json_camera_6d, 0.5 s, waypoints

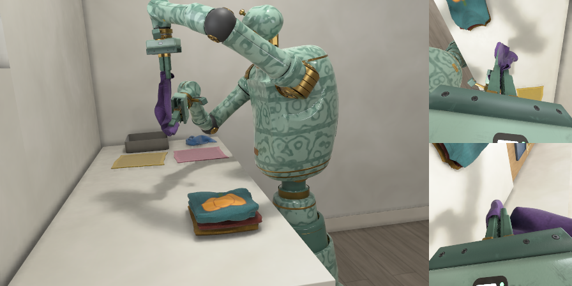R -151 -64 1314, -24 68 -69, -5 -72 -70, 3. L -166 -233 1263, 7 98 21, -95 0 33, 5. Base. Camera 1282, -6 -97 -22
{"right": {"position": [-0.151, -0.064, 1.314], "rotation": [0.969, 0.134, -0.207, -0.049, -0.717, -0.695], "gripper": 0.003}, "left": {"position": [-0.166, -0.233, 1.263], "rotation": [-0.318, 0.219, -0.922, -0.946, -0.004, 0.325], "gripper": 0.005}, "base": [0.000, 0.000, 0.000]}

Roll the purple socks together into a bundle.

{"right": {"position": [-0.151, -0.062, 1.313], "rotation": [0.981, 0.106, -0.163, -0.027, -0.757, -0.653], "gripper": 0.001}, "left": {"position": [-0.166, -0.230, 1.263], "rotation": [-0.259, 0.216, -0.942, -0.964, 0.002, 0.266], "gripper": 0.000}, "base": [0.000, 0.000, 0.000]}
